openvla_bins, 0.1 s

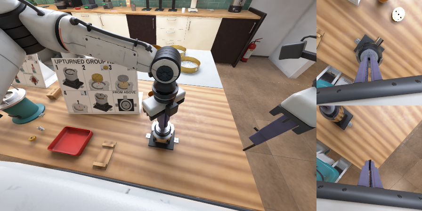R 266 87 280, 0 64 77, 94 -27 22, 4. L 20 79 428, 1 64 77, 82 -45 37, 8. Base. Head 10 50. Camera 514, 0 -64 -77

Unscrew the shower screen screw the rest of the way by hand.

128 128 128 128 128 128 0 128 128 128 128 104 99 38 128 128 128 128 128
